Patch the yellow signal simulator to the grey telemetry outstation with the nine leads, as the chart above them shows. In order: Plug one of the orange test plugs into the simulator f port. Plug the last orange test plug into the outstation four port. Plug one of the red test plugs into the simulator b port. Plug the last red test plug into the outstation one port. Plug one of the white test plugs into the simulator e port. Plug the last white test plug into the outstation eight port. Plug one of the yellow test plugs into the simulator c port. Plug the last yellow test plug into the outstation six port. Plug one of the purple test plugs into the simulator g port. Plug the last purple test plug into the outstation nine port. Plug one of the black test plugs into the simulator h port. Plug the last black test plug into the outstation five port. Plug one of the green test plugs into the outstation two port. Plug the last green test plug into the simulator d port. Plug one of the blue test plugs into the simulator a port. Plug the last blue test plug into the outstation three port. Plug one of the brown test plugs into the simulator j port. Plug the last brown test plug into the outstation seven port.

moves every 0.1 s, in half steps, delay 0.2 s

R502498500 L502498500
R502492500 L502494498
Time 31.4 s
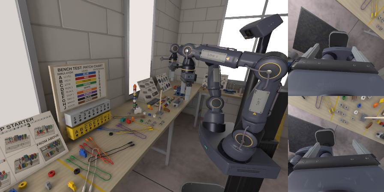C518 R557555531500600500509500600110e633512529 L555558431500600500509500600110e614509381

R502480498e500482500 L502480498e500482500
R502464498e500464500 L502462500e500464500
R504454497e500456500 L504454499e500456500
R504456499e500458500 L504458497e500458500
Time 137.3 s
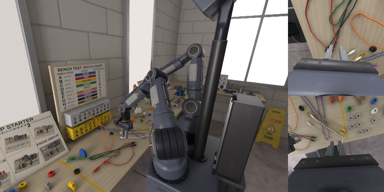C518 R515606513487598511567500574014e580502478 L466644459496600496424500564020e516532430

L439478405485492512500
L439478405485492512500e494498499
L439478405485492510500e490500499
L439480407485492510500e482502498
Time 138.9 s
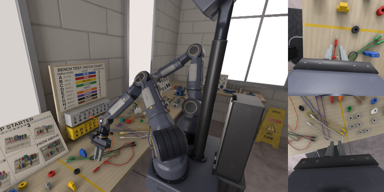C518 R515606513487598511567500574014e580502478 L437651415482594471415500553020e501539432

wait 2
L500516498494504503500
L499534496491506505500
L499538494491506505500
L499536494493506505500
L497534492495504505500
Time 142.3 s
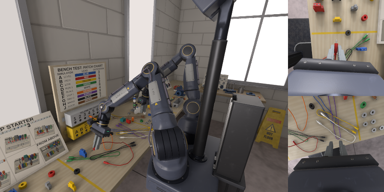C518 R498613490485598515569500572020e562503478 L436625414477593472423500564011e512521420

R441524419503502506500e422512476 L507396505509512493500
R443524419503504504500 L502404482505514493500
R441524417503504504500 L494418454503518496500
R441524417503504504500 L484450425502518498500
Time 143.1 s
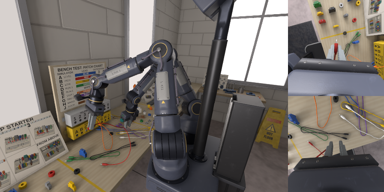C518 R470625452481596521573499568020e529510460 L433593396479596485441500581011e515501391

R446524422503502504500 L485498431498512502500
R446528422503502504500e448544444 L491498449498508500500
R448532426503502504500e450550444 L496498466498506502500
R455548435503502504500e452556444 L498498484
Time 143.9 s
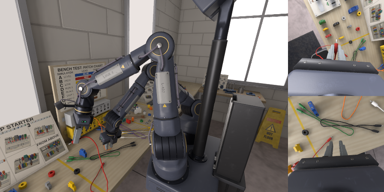C518 R449644423479594526576499565020e507531435 L428593378474596485450500587011e512498379

R502534500
R502514502
hold
R502498500
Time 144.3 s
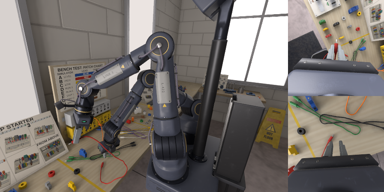C518 R448652423478594526576499565020e504536432 L429593378474596485450500587011e512498379

hold
hold
hold
hold
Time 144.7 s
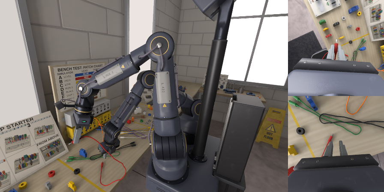C518 R448652423478594526576500565020e504536432 L429593378474596485450500587011e512498379

hold
R502498502
R504498503 L504498503
hold
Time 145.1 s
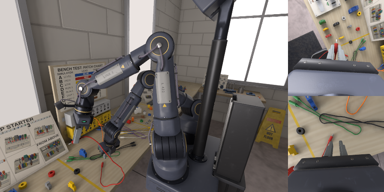C518 R448652423478594526576500565020e504536432 L429593378474596485450500587011e512498379

hold
L504498501
hold
hold
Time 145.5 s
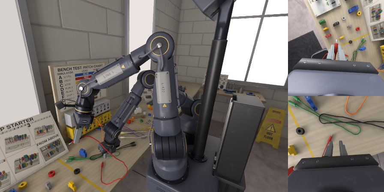C518 R449652423478594526576500565020e504536433 L429593378474596485450500587011e512498380

hold
hold
hold
hold
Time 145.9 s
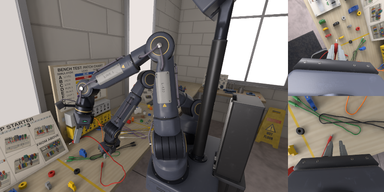C518 R449652423478594526576500565020e504536433 L429593378474596485450500587011e512498380

hold
hold
hold
R498504498500512502500
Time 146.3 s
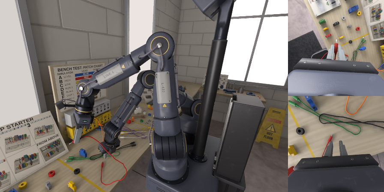C518 R449652423478594526576500565020e504536433 L429593378474596485450500587011e512498380

R491510495502524502500
R489514491502530502500
R489514491502532502500
R489514491502532502500
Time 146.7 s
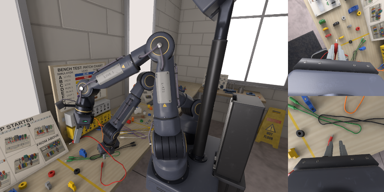C518 R447654422482594530585500553020e503540429 L429593378474596485450500587011e512498380

R489512493500530502500
R489512493500530502500
R489512493502528502500
R491512493502524502500
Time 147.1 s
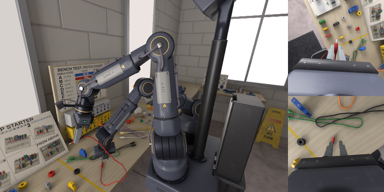C518 R444657420489593534595500532020e500547425 L429593378474596485450500587011e512498380

R493512495500522502500
R496518499500518500500
R497524504500512500500
R497526508500508500500
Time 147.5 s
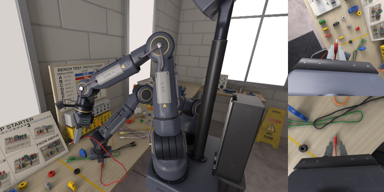C518 R442660419494593537599500517020e498554422 L429593378474596485450500587011e512498380

R499522510
R501518508
R501514506
hold
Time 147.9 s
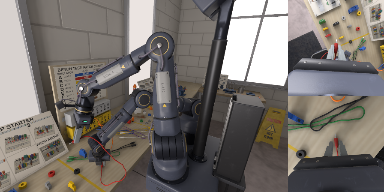C518 R441666421496593537599500512020e497559423 L429593378474596485450500587011e512498380

R502500502
hold
hold
R502500502500500500480
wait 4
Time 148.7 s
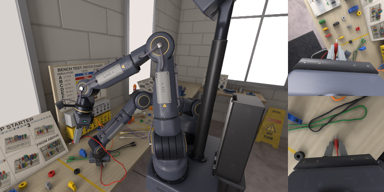C518 R441667421496593537599500512016e497560423 L429593378474596485450500587011e512498380

hold
R504486501 L499496494500502500500
R504462499e506472511 L494494485500504500500
R502434498 L486492474500508500500
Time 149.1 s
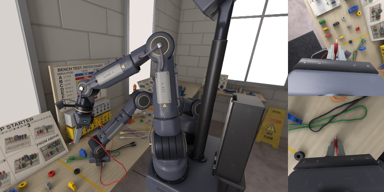C518 R441666421496593537599500512011e497559423 L429593378474596486450500587011e512498379

R502410498502498502500 L479488464500512500500
R501396496502494500500 L476488457500514500500
R503390494500492500500 L474486455500514500500
R503394494500490500500 L474486455500514502500
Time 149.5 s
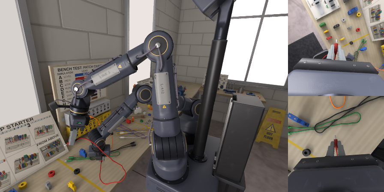C518 R441651421494593538599501513011e501546425 L425591372474596487456500590011e508497372

R503396492500488500500 L474486457500514502500
R503394490500486500500 L474488455500516500500
R503396490500484498500e529454518 L476488455498516500500
R503394490500482498500e527458519 L474486455498514502500
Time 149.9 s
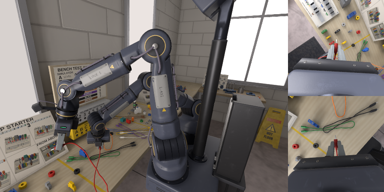C518 R441628419491593536598501522011e508532428 L418589362473596491467499594011e504497363

R503392490500484500500e530458514 L474486457500514502500
R505398493502484502500e530462512 L479486464500516500500
R508394499502482502500 L480486472500518502500
R516406518502480500500 L492490503499520504500
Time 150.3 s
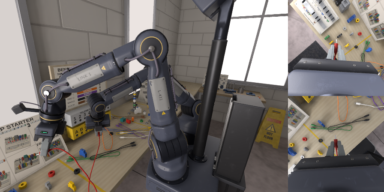C518 R441602416486593535593501536011e515523431 L411586351471596494480500598011e500498357

R528430543502480500500 L512492547499522508500
R536452562504480501500 L529494583499522510500
R539468568504482501500 L537496596499522510500
R539478569504482501500 L537496600499522508500e526496495
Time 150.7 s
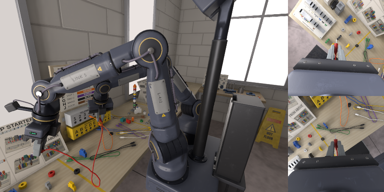C518 R445587422481592534588500548011e525512440 L411585356467594498494500600011e504498352

R538484572504482503500 L538498602501524508500e523496503
R537484568503482504500 L537498600501522510500
R539484569504482501500 L538496602503522510500
R539486569504482501500 L537496600503522510500
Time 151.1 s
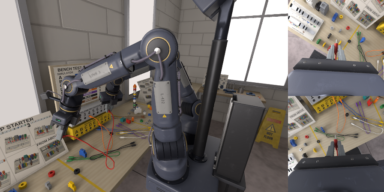C518 R453582437474590534580500560011e537504451 L419585378461592504511500599011e509497352

R539486568504482503500 L537498600503524510500
R539484569503482504500 L540496604503524510500
R539484569503482504500 L539496602503522510500
R539484569504482503500 L538496602503522510500
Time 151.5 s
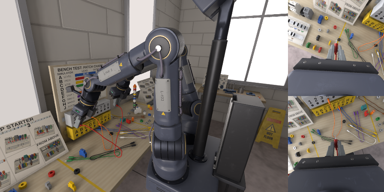C518 R462579454466589532569500572011e551500461 L428585404455588514530500595011e512496358

R537484568504482501500 L537496600505522509500
R534486558502484502500 L533496586505520507500
R529490549502486502500 L528498575505518505500
R523492537502490502500 L522498560503514506500
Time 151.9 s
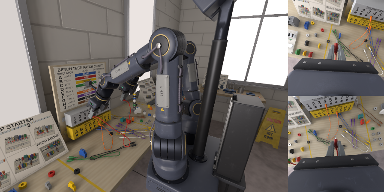C518 R469576468461587529560500580011e565499468 L435584423452585523543500590011e515496367

R516492528500492502500 L516498542503510504500
R512494517 L511498525502506502500
L505498507
R502498498502500500500
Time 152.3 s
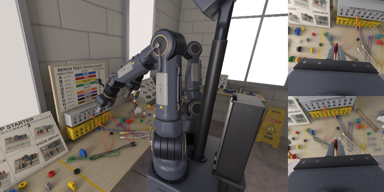C518 R473575476458587526553500585011e572499471 L439584435452583529552500585011e516496371

L502498498
hold
hold
hold
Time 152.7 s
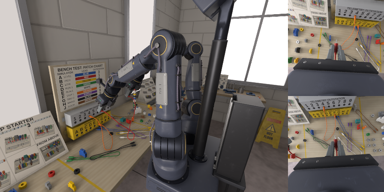C518 R473575476458586527553499585011e572499471 L439584436452582530552500585011e516496371

L501500496
R499498496
L501498496
hold
hold
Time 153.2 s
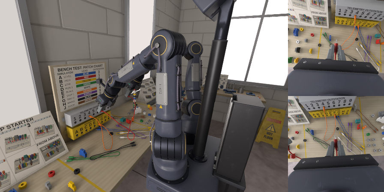C518 R473575476458586527553499585011e572499470 L439584435452582530552500585011e516496371

B501500500
B508498500
R502500500 B520495500
L497502504500502500500 B532491500
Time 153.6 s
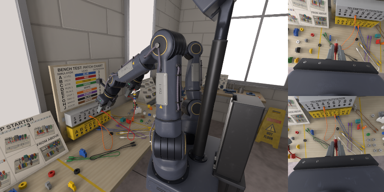C518 R473574476457586527553499585011e571499471 L438584436452582530552500585011e515496372

B544488501
L497502504 B552487501
B557486500
B557485500
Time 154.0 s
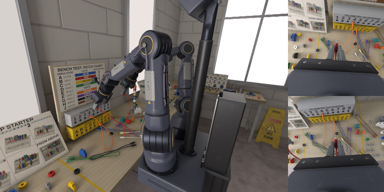C518 R457575492458586527553500585011e558499485 L423584452452582530553500585011e502496385

B555485501
B549487501
B538490500
B527493500
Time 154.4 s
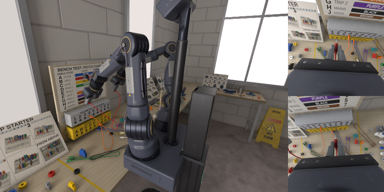C518 R440575510458587527553500585011e540499503 L406585469452583530552500585011e485496403

B514496500
hold
hold
hold
